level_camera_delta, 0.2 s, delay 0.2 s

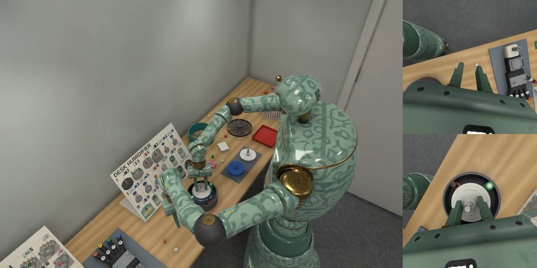R -67 1159 818, 4 92 -39, -99 -2 -15, 35. L -136 1037 572, 14 94 -31, -91 -1 -42, 28. Base. Camera 1251, -4 69 72, 100 6 0

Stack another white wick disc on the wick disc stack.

R500492500500500500499 L500500500 B500500500
